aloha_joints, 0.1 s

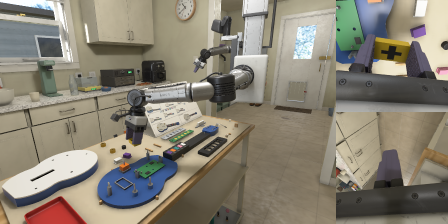R joints -16 121 24 121 96 -57 -42, 481 -366 332, 52 0 -85, -85 0 -52, 0. L joints 102 89 -109 79 81 -76 -127, 402 736 122, 10 20 -97, 88 -47 -1, 51. Torso joints 334. Base. Camera -45 1314 436, 42 -86 -27, -90 -43 -3
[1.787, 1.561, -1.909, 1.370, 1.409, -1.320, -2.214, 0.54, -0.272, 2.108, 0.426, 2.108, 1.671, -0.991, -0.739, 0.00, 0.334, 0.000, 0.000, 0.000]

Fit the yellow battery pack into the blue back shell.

[1.768, 1.566, -1.885, 1.228, 1.429, -1.308, -2.302, 0.44, -0.272, 2.109, 0.426, 2.108, 1.670, -0.991, -0.738, 0.00, 0.334, 0.000, 0.000, 0.000]
